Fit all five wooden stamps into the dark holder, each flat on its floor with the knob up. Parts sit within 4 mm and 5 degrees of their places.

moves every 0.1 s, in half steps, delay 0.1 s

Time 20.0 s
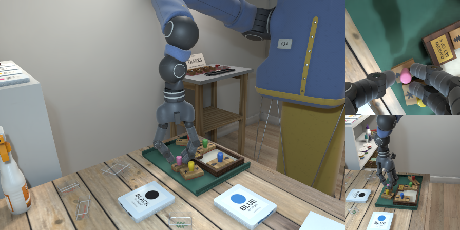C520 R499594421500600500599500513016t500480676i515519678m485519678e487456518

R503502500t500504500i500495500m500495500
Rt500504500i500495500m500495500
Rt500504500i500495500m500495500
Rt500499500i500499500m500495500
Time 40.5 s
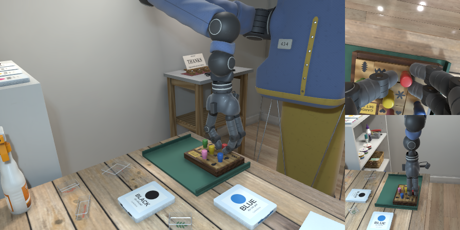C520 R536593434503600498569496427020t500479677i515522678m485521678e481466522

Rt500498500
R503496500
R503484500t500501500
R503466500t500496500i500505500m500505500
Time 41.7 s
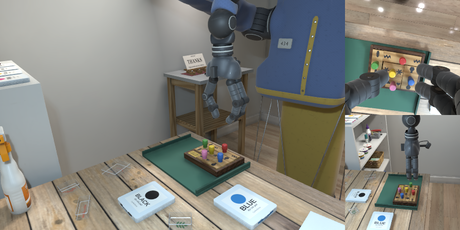C520 R536565434503600498568496427040t500468677i515530678m485531678e484449529

hold
hold
hold
hold
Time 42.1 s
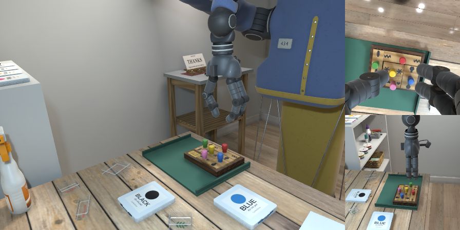C520 R536565434503600498568496427040t500468677i515530678m485531678e484449528

hold
hold
hold
hold
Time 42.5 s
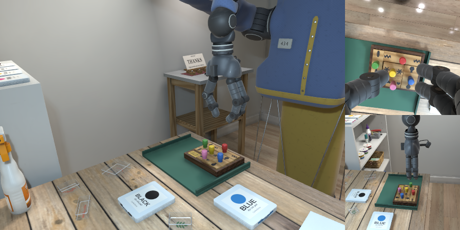C520 R536565434503600498568496427040t500468677i515530678m485531678e484449528

done
